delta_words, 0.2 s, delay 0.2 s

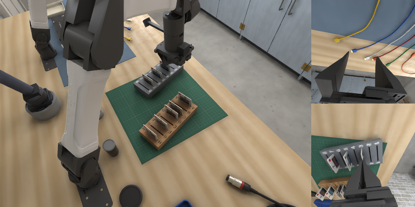R -10 462 509, -1 100 0, 69 1 72, 1. L -219 414 827, -1 100 1, -48 -2 88, 75. Camera 1340, -7 81 58, 100 9 0

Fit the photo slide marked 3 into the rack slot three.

R down 1 open 15 L right 0
